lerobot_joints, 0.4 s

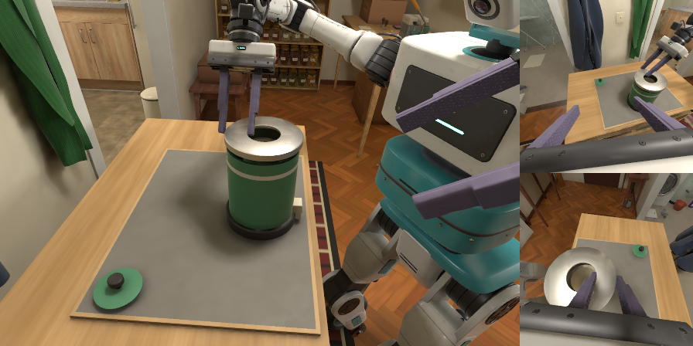R joints 123 69 -102 115 -63 69 -16, 447 -203 1081, 28 49 -83, 87 -49 1, 47. L joints 98 63 -40 135 104 -86 -133, 366 144 1209, 60 -49 -63, -57 -82 9, 128. Torso joints 336. Camera 623 327 1380, -32 -74 -59, -92 38 2
{"right_j1.pos": 122.9, "right_j2.pos": 69.4, "right_j3.pos": -102.2, "right_j4.pos": 114.6, "right_j5.pos": -63.1, "right_j6.pos": 69.2, "right_j7.pos": -15.7, "right_grip.pos": 37, "left_j1.pos": 98.2, "left_j2.pos": 63.4, "left_j3.pos": -39.8, "left_j4.pos": 135.3, "left_j5.pos": 103.5, "left_j6.pos": -86.3, "left_j7.pos": -133.0, "left_grip.pos": 100, "t1.pos": 335.6}

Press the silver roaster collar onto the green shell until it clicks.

{"right_j1.pos": 121.0, "right_j2.pos": 69.9, "right_j3.pos": -102.8, "right_j4.pos": 115.1, "right_j5.pos": -64.1, "right_j6.pos": 67.5, "right_j7.pos": -16.2, "right_grip.pos": 29, "left_j1.pos": 98.2, "left_j2.pos": 63.4, "left_j3.pos": -39.7, "left_j4.pos": 135.3, "left_j5.pos": 103.6, "left_j6.pos": -86.3, "left_j7.pos": -133.0, "left_grip.pos": 100, "t1.pos": 335.6}
